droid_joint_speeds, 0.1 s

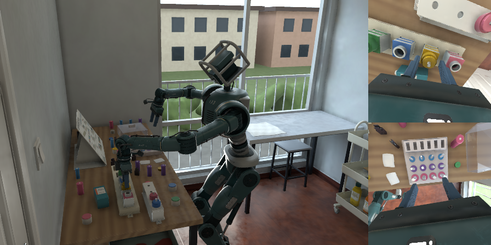R joints 73 69 -67 118 -105 90 26, 444 -317 200, 26 -4 -96, 33 -94 13, 62. L joints 81 40 -87 63 85 -84 -142, 578 309 110, 0 -1 -100, -25 97 -1, 48. Torso joints 373. Base. Camera 431 1626 853, -9 -94 -32, -100 10 1

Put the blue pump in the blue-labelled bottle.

[0.00, 0.00, 0.00, 0.00, 0.00, 0.00, 0.00, 0.43, 0.17, 0.10, 0.10, 0.16, 0.03, -0.24, 0.56, 0.47, 0.000, 0.000, 0.000, 0.00]
